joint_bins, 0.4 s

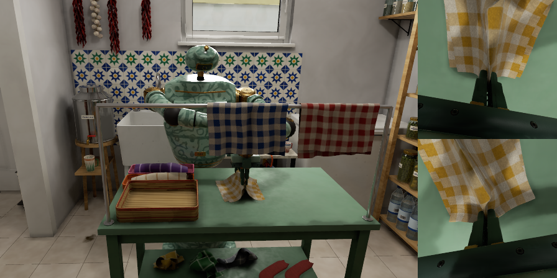R joints 94 -18 -96 68 120 -102 118, 409 165 73, 0 -1 -100, 0 -100 1, 4. L joints 79 32 -70 90 115 -123 -84, 532 173 75, -1 1 -100, -1 100 1, 4. Torso joints 299. Base. Camera 1602 -26 596, -95 5 -30, 4 100 2

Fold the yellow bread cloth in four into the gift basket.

134 130 131 131 134 124 130 9 135 128 126 129 136 124 132 10 128 128 128 128
